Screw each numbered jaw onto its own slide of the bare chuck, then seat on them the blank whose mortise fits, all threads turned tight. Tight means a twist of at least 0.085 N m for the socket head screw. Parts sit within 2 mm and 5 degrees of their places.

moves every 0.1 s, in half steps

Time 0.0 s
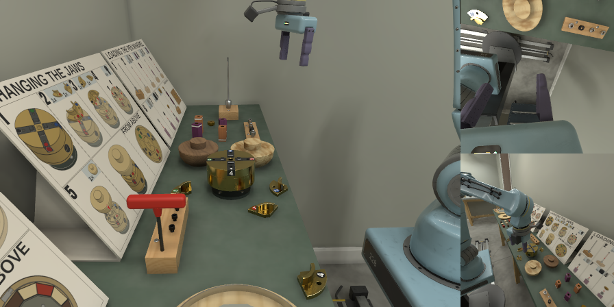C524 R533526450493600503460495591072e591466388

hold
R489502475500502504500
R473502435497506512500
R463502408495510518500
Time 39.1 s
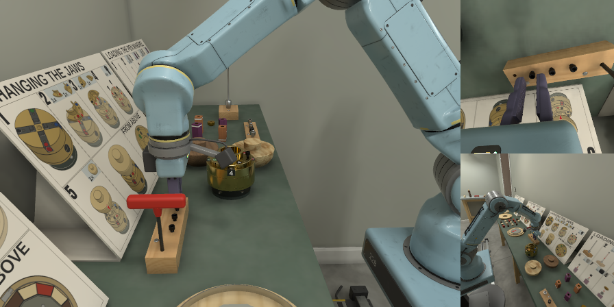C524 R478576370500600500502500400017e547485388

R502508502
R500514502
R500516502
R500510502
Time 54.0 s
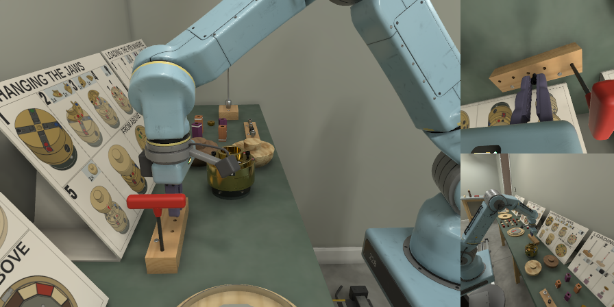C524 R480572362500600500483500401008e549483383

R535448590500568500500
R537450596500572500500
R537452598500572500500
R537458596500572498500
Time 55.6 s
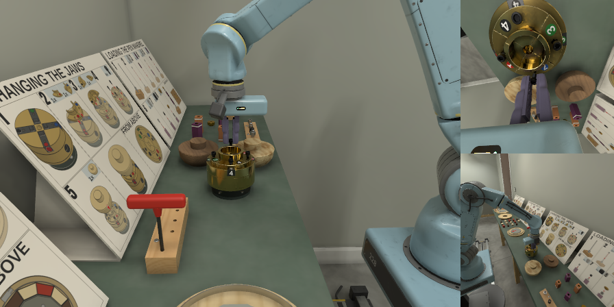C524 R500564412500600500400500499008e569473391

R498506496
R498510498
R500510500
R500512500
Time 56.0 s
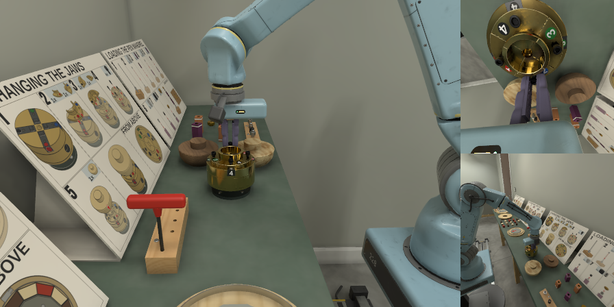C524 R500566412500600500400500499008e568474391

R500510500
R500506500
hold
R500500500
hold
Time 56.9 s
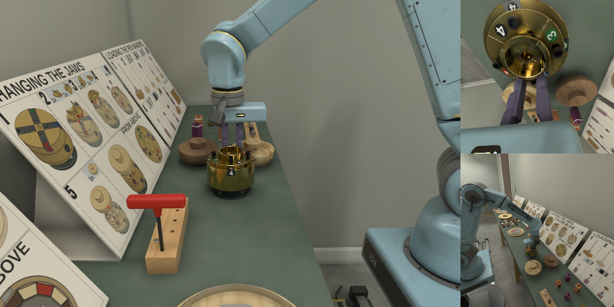C524 R500568412500600500400500498017e567474392

hold
hold
R500488500
R500474498
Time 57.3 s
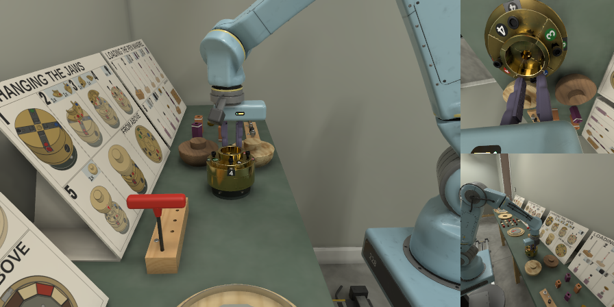C524 R500567412500600500400500499017e567474391

R497450488
R489434471500496500503
R481434443500470500503
R474444421500442500500
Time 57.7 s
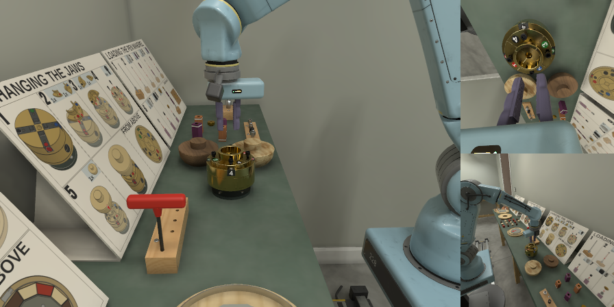C524 R497553403500600500401500483020e571472388

R469458408500428500500
R467470404500426500504
R465482398500424500500
R463490396498424500503
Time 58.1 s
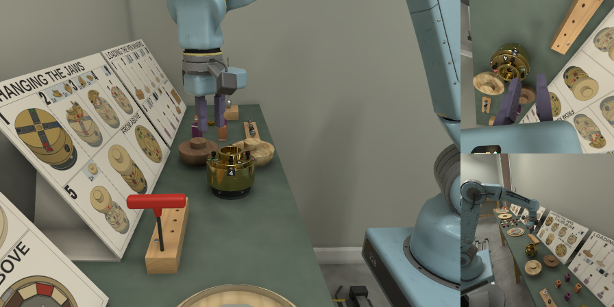C524 R489547382500600500426500433026e569472383

R463498396500424500500
R465504398500424500503e456518492
R465510398500426500500
R465514400500428500500
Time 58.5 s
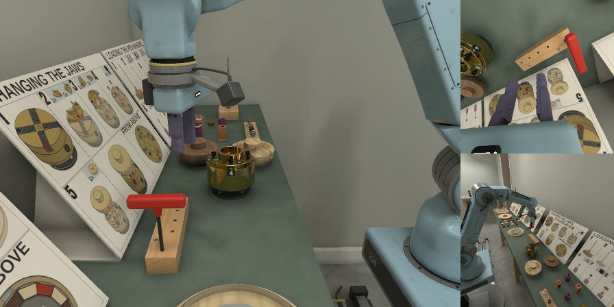C524 R481548360500600500473500404029e559476381

R469520408500440500500
R474526421498454500500
R481532445498476500500
R488532465
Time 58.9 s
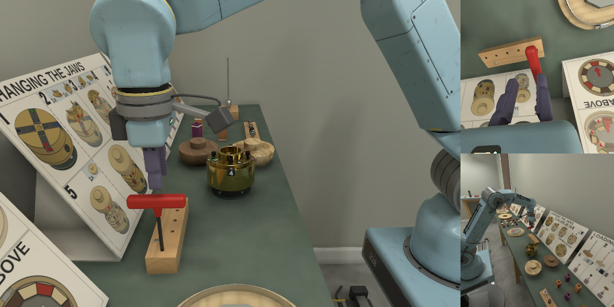C524 R476554345501600500502500400029e549482376

R495522482
hold
R500500500
hold
hold
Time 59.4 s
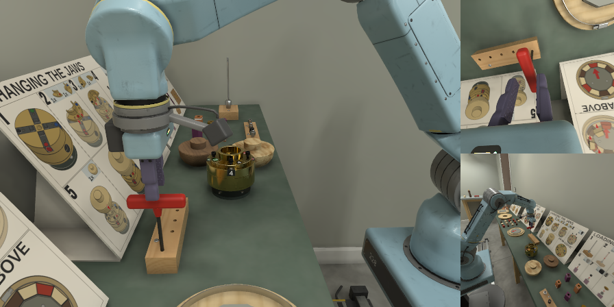C524 R476556343500600500501500400029e548483375

R500504502500498500500
R502510504
R502524504
R500534502
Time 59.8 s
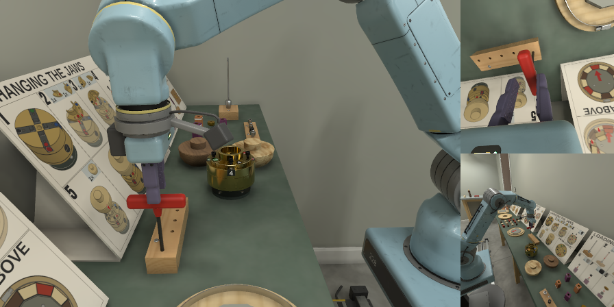C524 R476558344500600500502500400029e547483376

R500532502
R500522502
R500510502
hold
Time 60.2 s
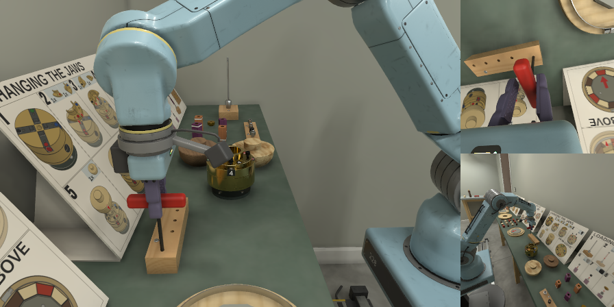C524 R476564344500600500502500400029e546484376

hold
R500500500500500500471
hold
hold
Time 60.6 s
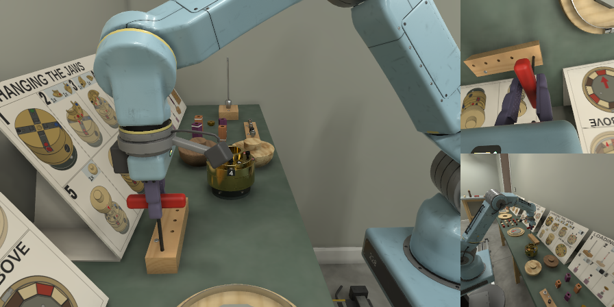C524 R476564344500600500502500400017e546484376

hold
hold
hold
hold
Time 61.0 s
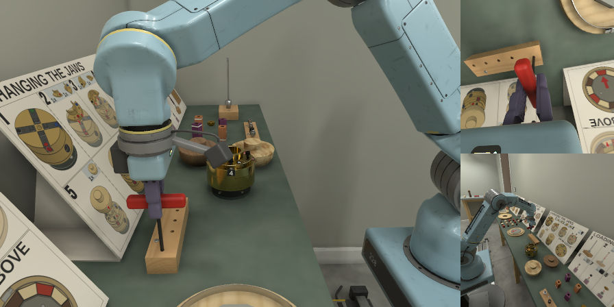C524 R476564344500600500502500400015e546484376

hold
R500470500
R502440502
R507422510
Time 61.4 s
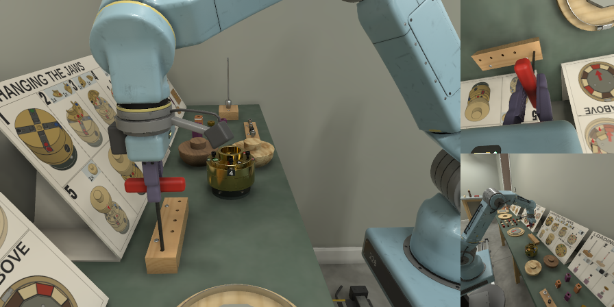C524 R476555345500600500502500400015e548483376

R515422525500494500500
R528428547500466500500
R541436566500438500500e556470537
R548448577500426500500e564470541
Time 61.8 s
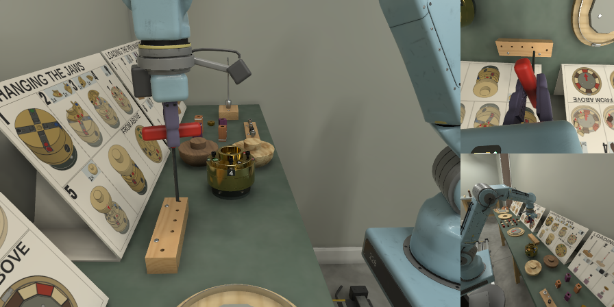C524 R483540356500600500533500405015e558477380

R550460581500426500500
R552472583502426500500
R550480583502428500500
R550486583500430500500
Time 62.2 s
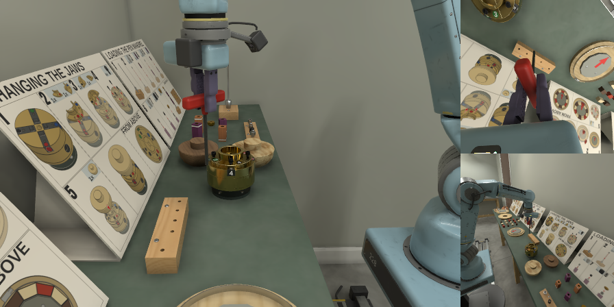C524 R494534374500600500577500436015e572471386

R550492583500430498500
R550498581500430498500
R550504579500430500500
R548508579500436500500
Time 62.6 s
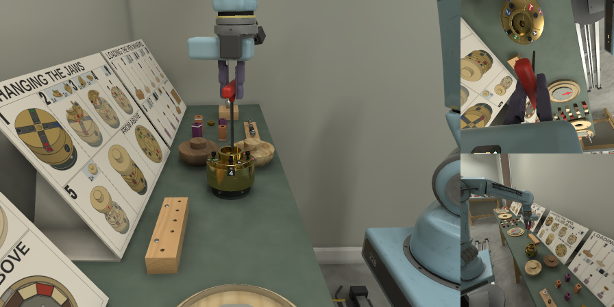C524 R505534391500600500598500482015e584468387

R543514568500452500500
R533520556500470500500
R522524537502486500500
R513524523
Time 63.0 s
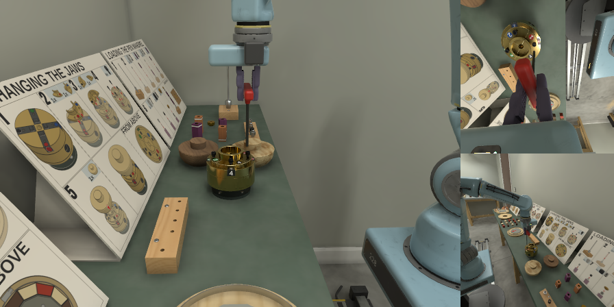C524 R512539402500600500600500502015e589467386

R505516510
hold
hold
R498504502
R498508506
